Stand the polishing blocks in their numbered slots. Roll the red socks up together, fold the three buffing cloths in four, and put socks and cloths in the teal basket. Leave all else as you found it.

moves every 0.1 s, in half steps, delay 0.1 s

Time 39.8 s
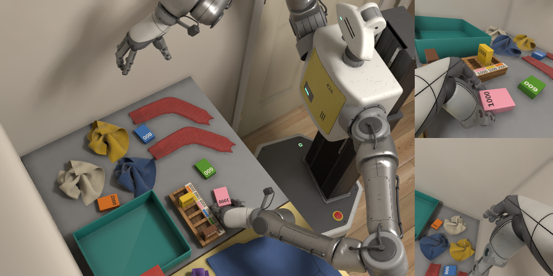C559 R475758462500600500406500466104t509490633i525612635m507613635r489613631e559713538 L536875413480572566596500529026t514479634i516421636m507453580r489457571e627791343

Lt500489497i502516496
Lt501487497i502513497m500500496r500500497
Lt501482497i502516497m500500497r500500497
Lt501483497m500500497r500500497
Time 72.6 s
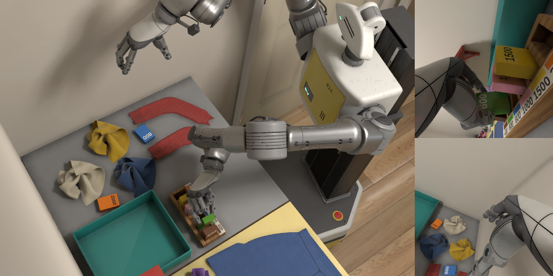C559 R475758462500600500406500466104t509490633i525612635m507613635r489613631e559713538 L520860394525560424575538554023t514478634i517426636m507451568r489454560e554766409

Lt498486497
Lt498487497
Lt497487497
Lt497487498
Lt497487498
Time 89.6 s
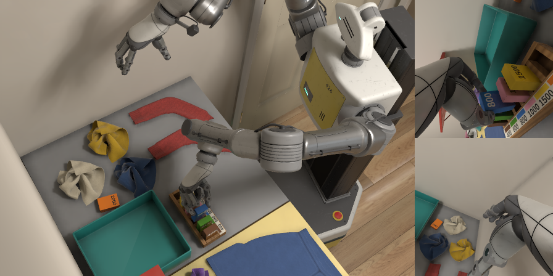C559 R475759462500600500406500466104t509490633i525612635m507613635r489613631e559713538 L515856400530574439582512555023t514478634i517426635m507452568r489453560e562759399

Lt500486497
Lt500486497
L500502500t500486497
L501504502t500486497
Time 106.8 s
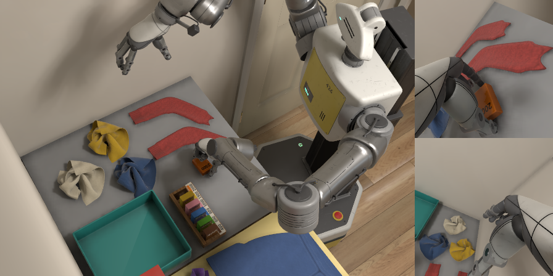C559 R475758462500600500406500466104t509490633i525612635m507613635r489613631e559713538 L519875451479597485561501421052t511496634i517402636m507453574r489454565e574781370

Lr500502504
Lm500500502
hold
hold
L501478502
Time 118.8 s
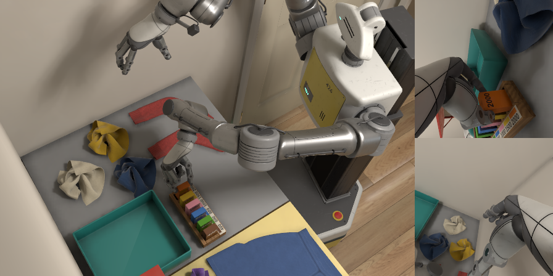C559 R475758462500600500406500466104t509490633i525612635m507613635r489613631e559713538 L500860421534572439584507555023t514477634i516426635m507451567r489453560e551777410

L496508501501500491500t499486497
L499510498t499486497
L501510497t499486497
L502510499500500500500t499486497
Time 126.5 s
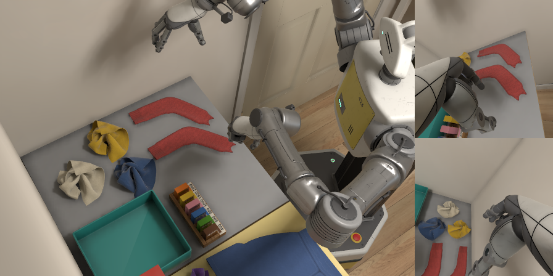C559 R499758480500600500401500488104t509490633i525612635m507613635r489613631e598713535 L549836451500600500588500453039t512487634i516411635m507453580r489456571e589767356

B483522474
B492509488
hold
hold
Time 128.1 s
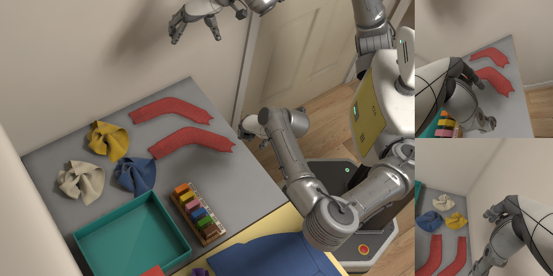C559 R508758485500600500400500497104t509490633i524612635m506608635r489611632e611713532 L556836452500600500584500445039t512487634i516411635m507453580r489456571e588767354

Ri495500499m501456450r500446446
Rm502481463r502475453
Rr501497474
Rm500499495
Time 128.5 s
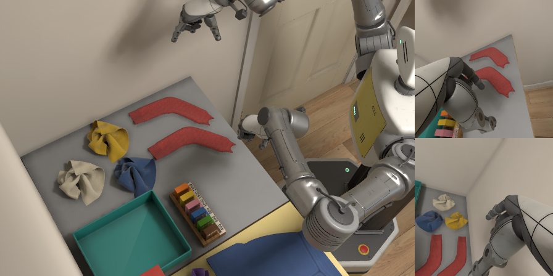C559 R508758485500600500400500497074t509490633i517612634m506548585r489543582e611713532 L555836452500600500584500445039t512487634i516411635m507453580r489456571e588767354

Rr500500495
Rr500500498
hold
Rt500502501i499498501 Lt500501500
R497512503500498500500t501506501i500491502 L498500507t500498500i500504500
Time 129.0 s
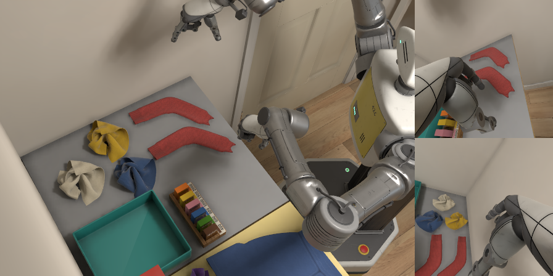C559 R508758485500600500400500497074t509490633i517612634m506547580r489543571e611713532 L555836452500600500584500445039t512487634i516411635m507453580r489456571e588767354

R488530502503496501500t502509501i500487502e471518514 L491504516500498500500t500497500i500505500
R474556505504492501500t502510500i500487500e451532529 L481510525500496500500i500505500
R464578506507488502500i500490500e434544541 L474516534500494500500
R458590508507486502500i500491499e434548535 L469518540500494500500t500498500
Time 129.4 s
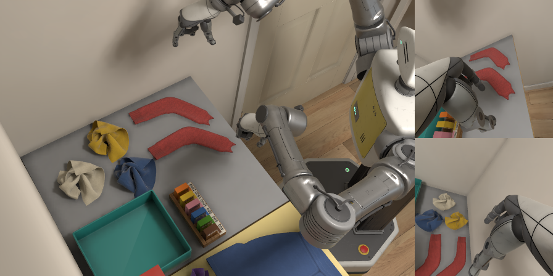C559 R505764485500600502400500494058t510499635i517599636m506547580r489543571e607715534 L554837455500600500585500447035t513485634i516416635m507453580r489456571e585768357

R460590505507486502500t501502499i500490500e442542517 L470516542501494502500
R461588505507486502500t501505500i500490500e449538500 L472514541501494502500t500498500
R463588502507484502500t502509500i500495500e453538493 L471514539501494502500t500500501i500502500
R461588503507484502500t502510500i500497500e450544496 L469518540501494502500t500495500i501508499m500500499r500500499
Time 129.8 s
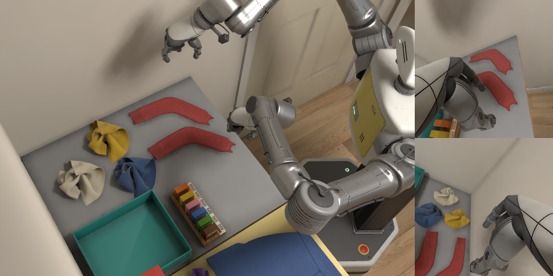C559 R496783487499600508401500484046t511504634i516586635m506547580r489543571e595723539 L547841463500600500587500450032t513483634i516417635m507453580r489456571e578769366

R459590503507486502500t502511500e441556507 L469518540501494502500t500498500i500499500m500500501r499500500
R460590505506486504500t500504500i500493499m500500499e441560507 L469518540500494500500i500497500m500500501r500500501
R460592507506486504500t501516498i502480496m500500497r500500497e448558501 L471518539500494500500r500500501
R463590508505488503500t500498500i500501500m501500500r501500500e451558498 L471518539501494502500
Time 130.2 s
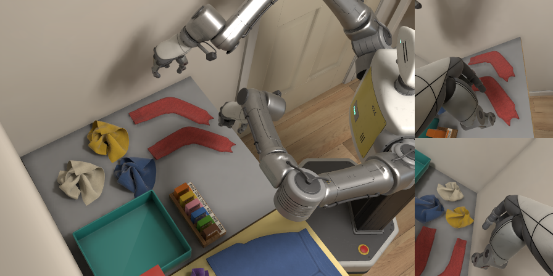C559 R487802487496599513404500473032t513516634i517582635m506547580r489543571e585733539 L540845471500600500589500454029t513481634i516418635m507453580r489457571e573772375

R465588510505488503500t500499500m500500501r500500501e446568508 L470518542501494502500
R465590516505492503500t499496501 L465522546
R465592522503494501500 L462524549
R468592523501496502500e458572512 L460526549
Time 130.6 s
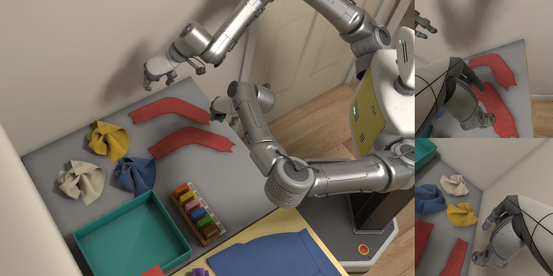C559 R479821490494598517406500466031t513518634i517582635m507547580r489543571e576745541 L533849480501600500590499457030t513481634i516417635m507453581r489457572e568776386

R470590525501496502500e458578518 L462526549
R472590524501496502500 L462528549
R470588525501496502500 L462528549
R470590525503496503500 L462528549
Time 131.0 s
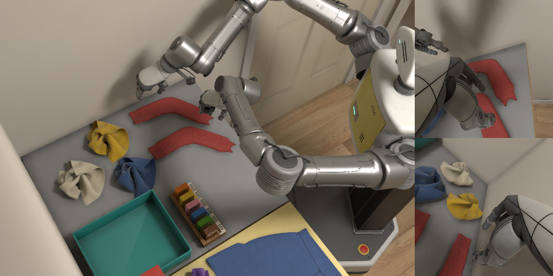C559 R473837494494598517407501463031t513518634i517583635m506547580r489543572e568759544 L526854489501600500590499457030t513481634i516417635m507453581r489457572e564781397

R470590525503496503500e472572491 L462526549
R475578521501496502500e475570496 L468522542
R484556514e480566504 L477516531
R491530510501498502500e488550508 L489510516
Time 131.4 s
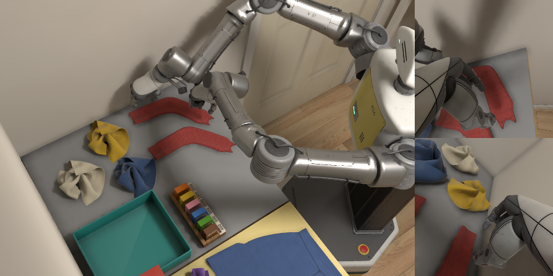C559 R466858500493598519408501460030t513518634i517583635m506547580r489543572e563772543 L516861500501600500590499457030t513481634i516417635m507453581r489456572e562787408

R499512504 L497502505
hold
hold
hold
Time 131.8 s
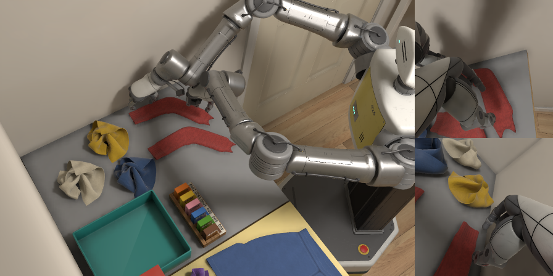C559 R464863501492598519409500459030t513518634i517583635m506547580r489543572e562777545 L515862503500600500590500457030t513481634i516417635m507453581r489457572e561789410

hold
hold
R505496496 L501498497
R505494496
hold
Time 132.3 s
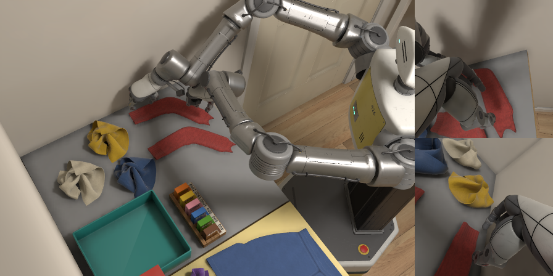C559 R464862501492598519409500460030t513518634i517583635m506547580r489543572e562777545 L514862502500600500590500457030t513481634i516417635m507453581r489457572e561789410

hold
R504502501 L503500497
R504522501 L503516497
R504542499 L504534499
R503556497 L502546499
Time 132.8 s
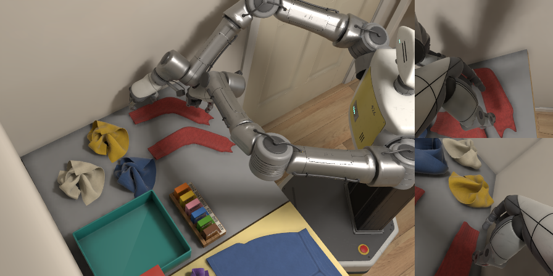C559 R464864501492598519409500460030t513518634i517583635m506547580r489543572e561778546 L515863502500600500590500457030t513481634i516417635m507453581r489457572e561790410

R502552499 L501544497
R504532499 L503526497
L504508499
hold
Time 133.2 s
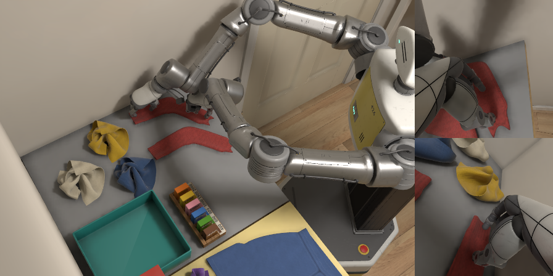C559 R464874501492598519409500460030t513518634i517583635m506547580r489543572e560785545 L514872502500600500590500457030t513481634i516417635m507453581r489457572e561794411

hold
L502498499
R502502499
R503504501
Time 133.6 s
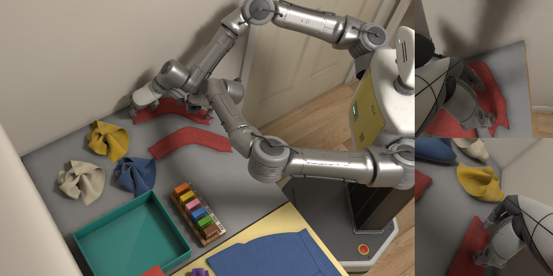C559 R464874501492598519409500460030t513518634i517583635m506547580r489543572e560785545 L515872502500600500590500457030t513481634i516417635m507453581r489457572e561794411

R503504501
R503504501
R504504499
R504504501
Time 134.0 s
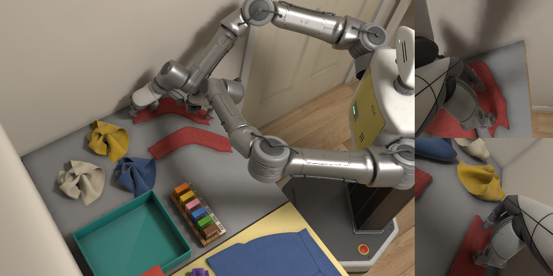C559 R464875501492598519409500459030t513518634i517583635m506547580r489543572e560786545 L515872502500600500590500457030t513481634i516417635m507453581r489456572e561794411

R504504501
Rt501503500i500499500
R504506501t500505499i500497500
R507504502t501513498i501489499m500500498r500500497
R509504503t502519496i502482497m500500496
R509504503t501519496i502481496r500500497
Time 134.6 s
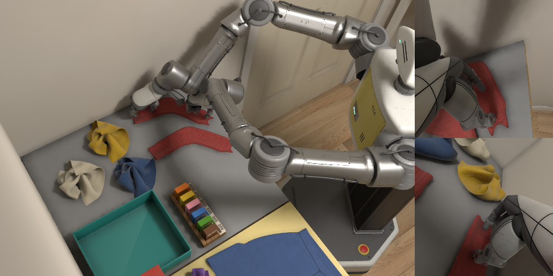C559 R464875501491598519409500459024t514524634i516580635m506547579r489543571e560787546 L515872502500600500590500457030t513481634i516417635m507453581r489457572e561795411

R509504503t500514497i501486497m500500497r500500497
R509502503t500509498i501491498m500500497r500500497
R509502503t499507499i500494499m500500497r500500497
R509502503t499506499i500494499m500500497r500501497
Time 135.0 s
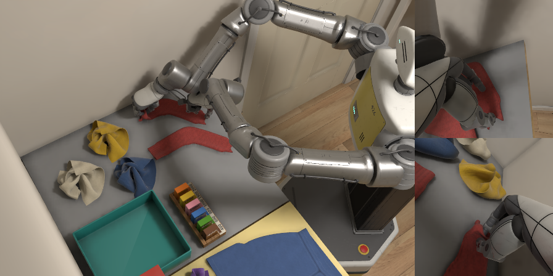C559 R466876502491598519409500459000t518542630i518561631m507547574r489544567e560786547 L515872502500600500590500457030t513481634i516417635m507453581r489456572e561795411

R509504503t499506499m500500497r500501497
R509504503t499506498i501493498m500500497r500501497
R509506503t500508498i502491497m500501497r500501497
R509506503t500508497
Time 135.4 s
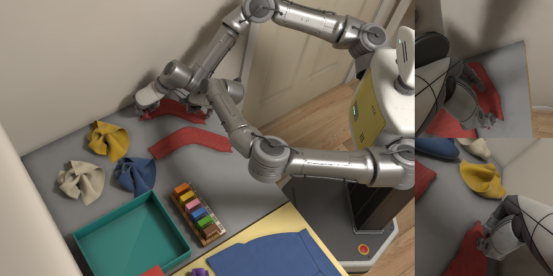C559 R467876503491598519409500459000t518544631i518561632m507547571r489545563e560786549 L515872502500600500590500457030t513481634i516417635m507453581r489457572e561795411

R509506503t500509497i502490497m500501498r500501499
R509506503t500509497m500501499r500501499
R509506503t500509497i501489496
R509508503t500510497i501488496
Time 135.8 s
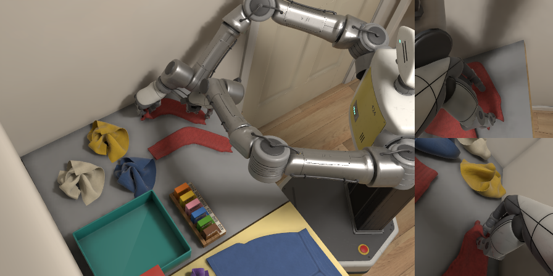C559 R468876503491598519409499459000t518544631i519561633m507548568r489546560e561786550 L515872502500600500590500457030t513481634i516417635m507453581r489457572e561795411

R509508503t500510497
Rt500511497
R505506503t500511496i502487495
Rt500512496
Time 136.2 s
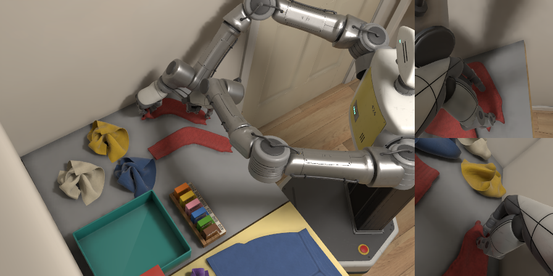C559 R469876503491598519409499459000t518544632i518560633m507548568r489546560e561785551 L515872502500600500590500457030t513481634i516417635m507453581r489457572e561795411

Rt500512496
Rt500512496
Rt500512495i502486495
Rt501512495
Rt501512495
Rt501512495
Rt501513495
Rt501513495i503486494
Rt501513495
Rt501513495
R504506501t501513495
Rt501512495
Rt501512495 L502506499
Rt501512495 L502512499
Rt501512495 L502512499
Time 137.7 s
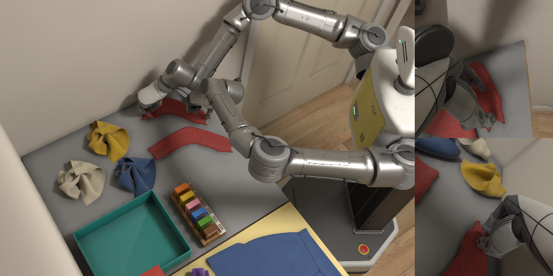C559 R469875503491598519409499460000t518545632i519561634m507549568r489546560e561785551 L515872502500600500590500457030t513481634i516417635m507453581r489457572e561795411

Rt501512495
Rt501512495
Rt501512495
Rt501512495
Rt501512495 L502500499
Rt501512495 L502502499
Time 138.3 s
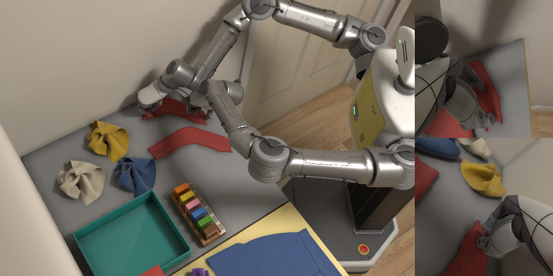C559 R469875503491598519409499460000t518545632i519561634m507549568r489546560e561785551 L515874502500600500590500457030t513481634i516417635m507453581r489457572e561796411

Rt501513495 L502504499
Rt501513495 L501504497
Rt501512495 L501504497
Rt501512495 L501504497
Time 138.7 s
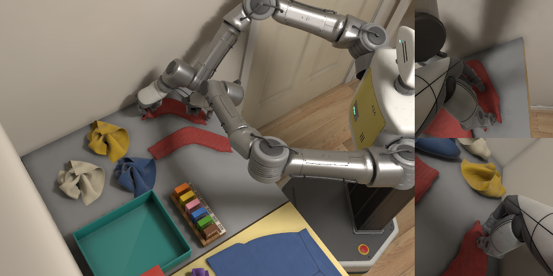C559 R469875503491598519409499460000t518545632i519561634m507549568r489546560e561785551 L515875502500600500590500457030t513481634i516417635m507453581r489456572e561796412

Rt501512495 L502506499
Rt501513495 L502506499498500501500t500498500i499501500
Rt501512495 L499506498t500496500i500503500r500500499
Rt501512495 L497504499t501489498i501510499m500500497r500500497
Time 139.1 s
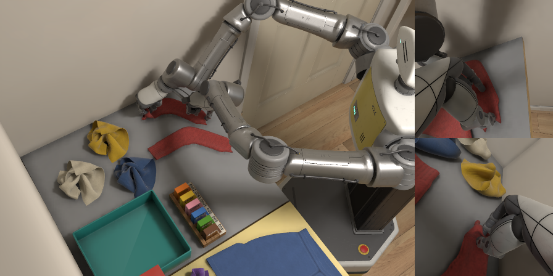C559 R469875503491598519409499460000t518545632i519561634m507549568r489546560e561785551 L515875503499600500590501457029t513480634i516417635m507453581r489457572e561797412

Rt501512495 L496504499t501482496i502518497
Rt501513495 L496504501t501481496i502519496m500500496r500500497
Rt501513495 L496504501t501485497i502514497m500500497r500500497
Rt501513495 L496502501t500490498i501509498m500500497r500500497
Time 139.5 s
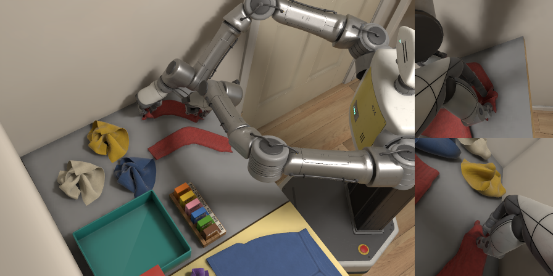C559 R469876503491598519409500460000t518545632i519560634m507549568r489546560e561785551 L514876503500600499590500457001t517462630i518436632m507453576r489456568e561797413

Rt501513495 L496500501t499493499i500507499m500500497r500500497
Rt501513495 L496500501t499494499i500506499m500500497r500499497
Rt501513495 L496502501t500493499i501507499m500500497r500499497
Rt501513495 L496504501t500492498m500500497r500499497
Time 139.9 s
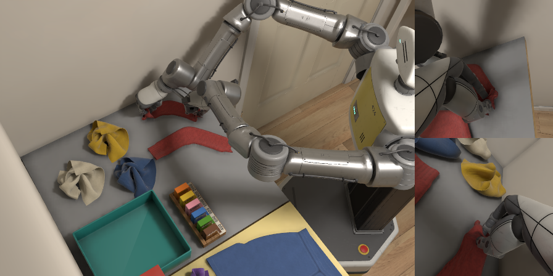C559 R469875503491598519409500460000t518545632i519561634m507549568r489546560e561785551 L512876503500600499590500457000t518458631i518440632m507453572r489456564e561797413

Rt501513495 L496504501t500491497i501508497m500500497r500499497
Rt501512495 L496504501t500490497i501509497m500499497
Rt501512495 L496504501t500489497r500499499
Rt501512495 L496504501t500489496r500499499
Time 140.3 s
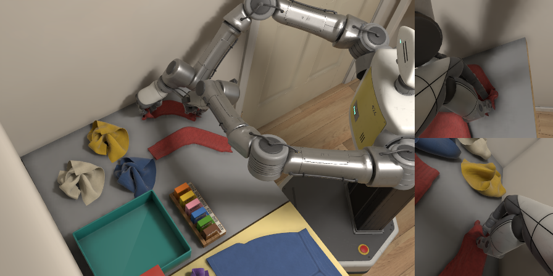C559 R469875503491598519409500460000t518545632i519561634m507549568r489546560e561785551 L511876504500600499590500457000t517458632i518441632m507452569r489455561e561798414

Rt501512495 L496504501t501488496i502510497
Rt501512495 L496504501t501488496i502511496
Rt501512495 L496502501t501487496
Rt501513495 Lt501486496i502512496
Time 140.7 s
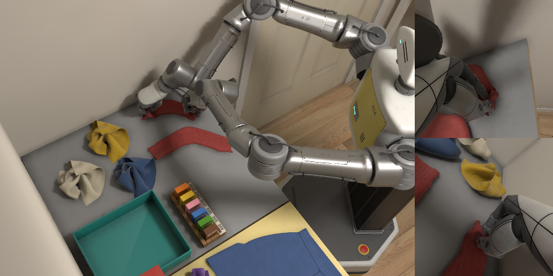C559 R469875503491598519409500460000t518545632i519561634m507549568r489546560e561785551 L511876504500600499590500457000t517458632i518441633m507452568r489454560e561798415

Rt501513495 Lt501486495
Rt501513495 Lt501486495i502513495
Rt501512495 Lt501485495i502514495
Rt501512495 Lt501485495
Rt501513495 Lt501485494
Rt501513495 Lt501484494i502515494
Rt501513495 L501502497t501484494
Rt501512495 Lt501484494
Rt501512495 Lt502483494
Rt501513495 Lt502483494
Rt501513495 Lt502483494
Rt501513495 Lt502483494
Rt501512495 L499502498t502483494
R504498501t501512495 L499496498t502483493
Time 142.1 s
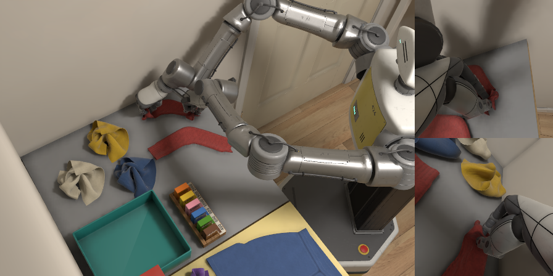C559 R469875503491598519409500460000t518545632i519561634m507549568r489546560e561785551 L510875505500600500590500457000t517457633i518441634m507452568r489454560e561798415

R504490501t501513495 L501486497t502483493i503516493
R502476499t501513495 L501474497t502483493
R504464499t501513495 L502464499t501483493
R504458499t500512495 L504460499t502483493
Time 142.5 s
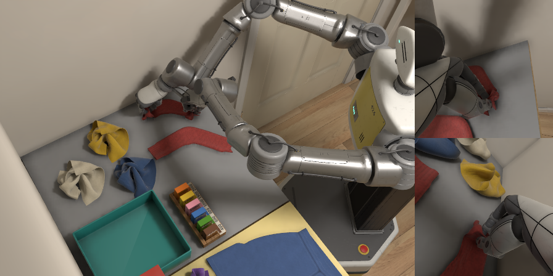C559 R469874504492598519409500460000t518545632i519561634m507549568r489546560e561784551 L510873504500600499590500457000t517457633i518441634m507452568r489454560e561797415

R504462499t500512495 L504462499t502483493
R502470499t500513495 L504468499t502483493
R501478497t500513495 L501478497t502483493
R503488497t500512495 L501488497t502483493
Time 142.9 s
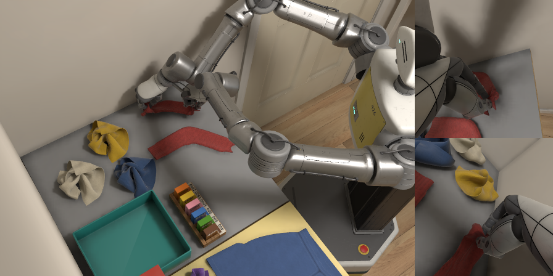C559 R469867504492598519409500459000t518545632i519561634m507549568r489546560e563779552 L510866505500600499590500457000t517457633i518441634m507452568r489454560e561792414

R504494499t500512495 Lt502483493
Rt500512495 Lt502483493
Rt500513495 Lt502483493
Rt500513495 Lt502483493
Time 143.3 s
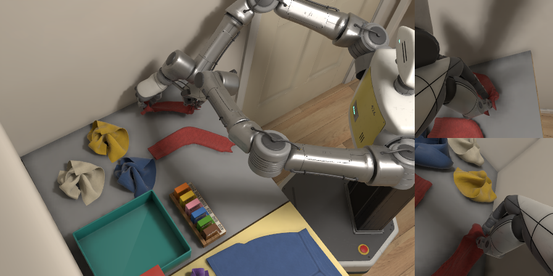C559 R469865504492598519409500460000t518545632i519561634m507549568r489546560e563778552 L510865505500600499590500457000t517457633i518441634m507452568r489454560e561792414

Rt500512495e495500485 Lt502483493
Rt500512495e495494479 Lt502483493
R503498497t500512495e497486472 Lt502483493
Rt500513495e498484469 Lt502483493
R507496489t500513495 L508498491501498502500t502483493
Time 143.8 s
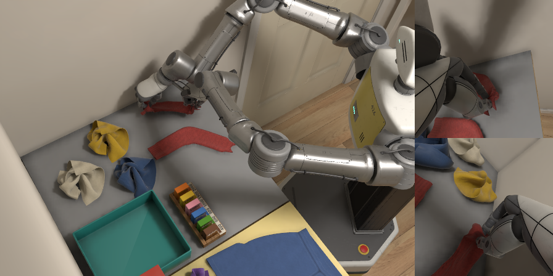C559 R469865504492598519409500460000t518545632i519561634m507549568r489546560e563776549 L510865505500600499590500457000t517457633i518441634m507452568r489454560e561792414

R513496477500498500500t500512495e497510497 L513498481501496502500t502483493
R521496463500494500500t500512495e494524508 L520496470500494500500t502483493
R528496452501492502500t500512495 L526496464502494499500t502483493
R530494446501492502500t500513495 L530496458500492500500t502483493
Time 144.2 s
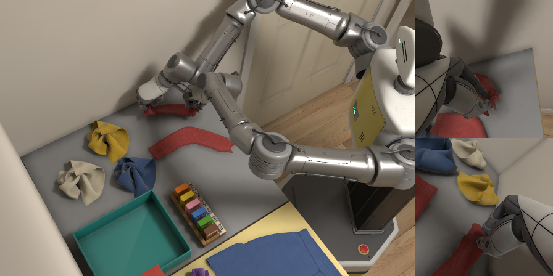C559 R471865500491598519409500458000t518545632i519561634m507549568r489546560e563775549 L512865501499600500591501460000t517457633i518441634m507452568r489454560e561790411

R531494443500492500500t500512495 L530494456500492500500t502483493
R530494444500492500500t500512495 L530494456499492498500t502483493
R528494446500492500500t500512495 L528496457499492498500t502483493
R529496448500492500500t500512495 L528500459499492498500t502483493
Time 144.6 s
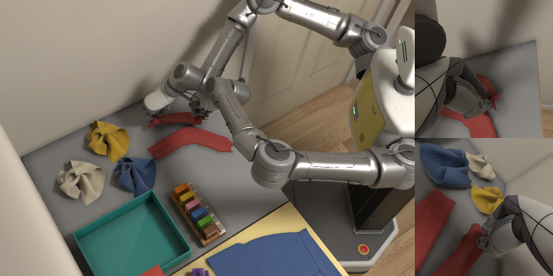C559 R476864488490598518412499453000t518545632i519561634m507549568r489546560e562775547 L518864493499600500594501465000t517457633i518441634m507452568r489454560e562787403

R530500450500494500500t500512495 L527502461500494500500t502483493
R525508460500496500500t500512495e495508479 L524506465t502483493
R521512468t500512495e495508479 L521510470t502483493
R518514473t500512495 L519514475t502483493
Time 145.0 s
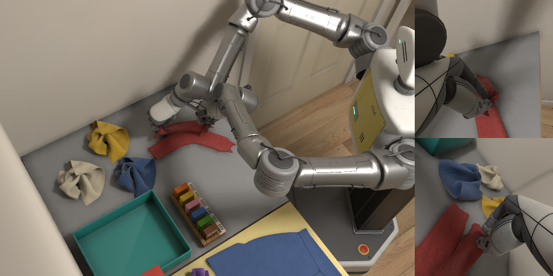C559 R481865479489598518414500449000t518545632i519561634m507549568r489546560e562775543 L523865485499600500595501469000t517457633i518441634m507452568r489454560e563785395

R519516475t500512495 L518516477t502483493
R518516477t500512495 L517516475t502483493
R518516477t500512495 L517516475t502483493
R516514480t500512495 L516516478t502483493
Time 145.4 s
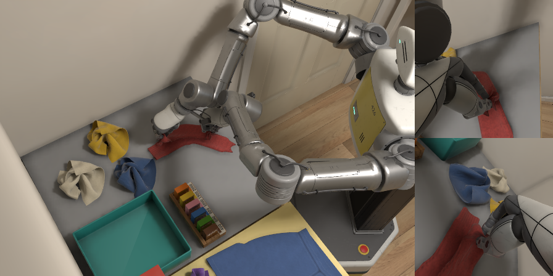C559 R485868473489598518414500449000t518545632i519561634m507549568r489546560e561777540 L526868480499600500595501468000t517457633i518441634m507452568r489454560e564786391

R515514482t500512495 L513514483t502483493
R512512485t500512495 L513512487t502483493
R511512488t500512495 L511510488t502483493
R508508491t500512495 L509510489t502483493
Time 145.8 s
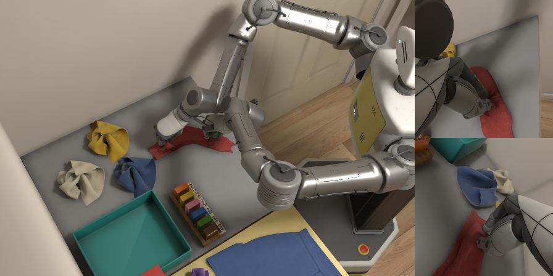C559 R487871469489598518414500449000t518545632i519561634m507549568r489546560e560780539 L528871476499600500595501468000t517457633i518441634m507452568r489454560e565787388

R506506494t500512495 L506506492t502483493
R505502496t500512495 Lt502483493
Rt500512495 Lt502483493
Rt500512495 L503500501t502483493
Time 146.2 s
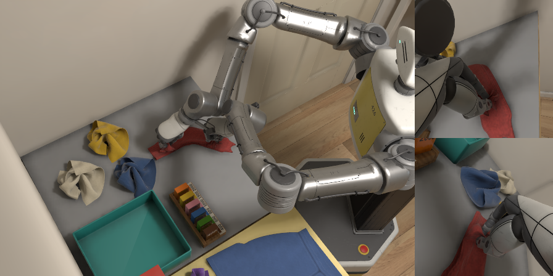C559 R488873468489598518414500449000t518545632i519561634m507549568r489546560e560781538 L529873474499600500595501468000t517457633i518441634m507452568r489454560e565788386

Rt500512495 Lt502483493
Rt500512495 Lt502483493
Rt500512495 Lt502483493
Rt500512495 Lt502483493
Rt500512495 L503498501t502483493
R503502501t500512495 L504502505t502483493
R503506501t500512495 L504504505t502483493
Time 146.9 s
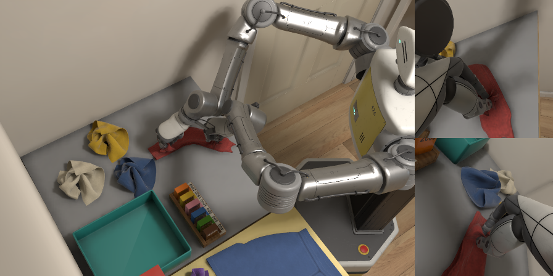C559 R488873468489598518414500449000t518545632i519561634m507549568r489546560e560781538 L529873474499600500595501468000t517457633i518441634m507452568r489454560e565788386

Rt500512495 L503504503t502483493
R502500499t500512495 Lt502483493
Rt500512495 Lt502483493
Rt500512495 Lt502483493
Rt500512495 Lt502483493
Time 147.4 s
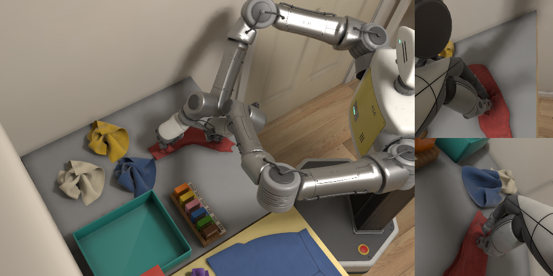C559 R488874468489598518414500449000t518545632i519561634m507549568r489546560e559782538 L530874475500600500595501468000t517457633i518441634m507452568r489454560e565789387

R503500501t500512495 L503500501t502483493
Rt500512495 Lt502483493
Rt500512495 L502502499t502483493
Rt500512495 Lt502483493
R502500499t500512495 L502502499t502483493
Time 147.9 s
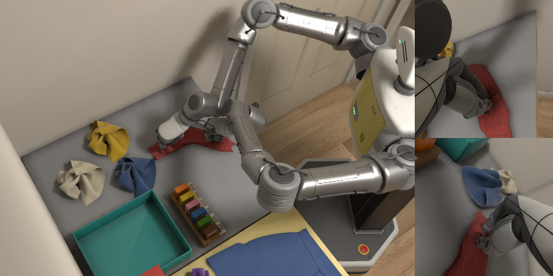C559 R488874468489598518414500449000t518545632i519561634m507549568r489546560e559782538 L530874475500600500595501468000t517457633i518441634m507452568r489454560e565789387

Rt500511496i501486495r500500501 L503498501t501484494i502515494r500500501
R500500500t500505499i501492498m500500502r500499504 L504496501t500492497i501508497m500500502r500501504
R497498499t499495501i499502500m500499508r500497507 L506494500t499502500i500499500m500501508r500503507
R497498499t498491502i498507502r500499506 L506496498t499509501i499493501m500501507r500501506
